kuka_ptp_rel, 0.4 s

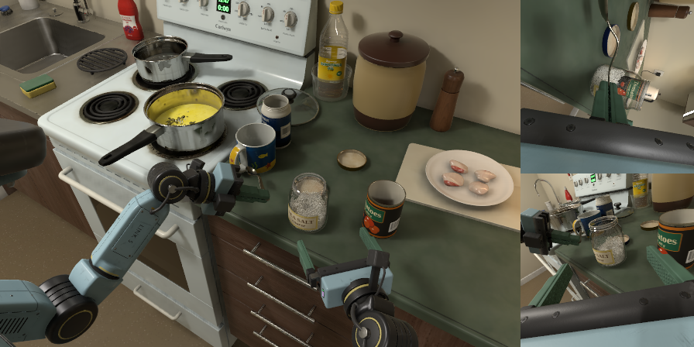R joints 18 17 -6 104 -112 51 -40, 555 -139 87, 68 72 -15, 73 -69 0, 110. L joints 30 0 -11 94 -147 66 59, 606 53 60, 67 -58 -45, 27 -38 89, 1. Torso joints 290. Camera 98 -324 700, 59 44 -67, 56 -83 -5

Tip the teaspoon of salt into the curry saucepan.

L: PTP_REL {A1 -2.68, A2 0.23, A3 -0.74, A4 -2.77, A5 0.85, A6 -4.91, A7 -3.26}
L: GRIP(0.0)
